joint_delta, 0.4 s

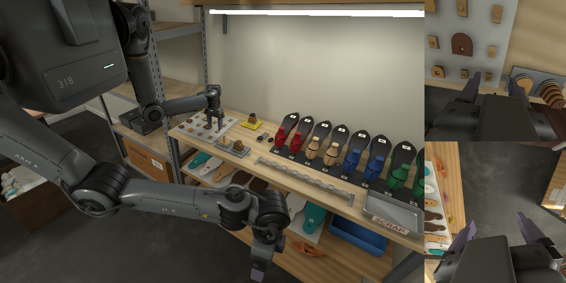R joints 31 -8 -14 56 1 -88 16, 584 -90 115, 0 0 -100, 0 -100 0, 94. L joints -6 0 49 98 49 -96 -22, 204 556 82, 0 0 -100, 97 -26 0, 63. Torso joints 614. Base. Camera 577 -374 699, -32 75 -59, 93 36 -4

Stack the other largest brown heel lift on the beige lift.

L551509670431441546398500 B500500500
